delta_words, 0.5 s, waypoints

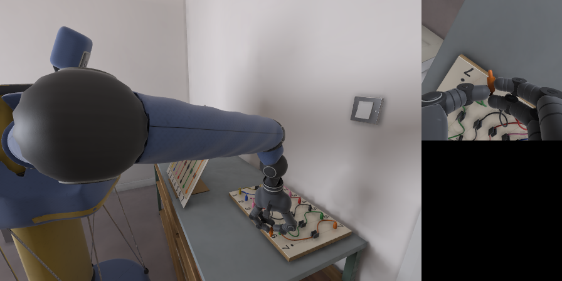R 205 492 565, 11 98 17, -84 0 54, 1, tips 0 -15 158, 15 12 160, -15 5 159. Base. Camera 566, 0 29 96, 100 1 0

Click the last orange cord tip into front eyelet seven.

R right 22 down 1 away 40 tipaway 15 ccw 30 tipright 5 close 1t500503499i500497499m500499500 B500500500
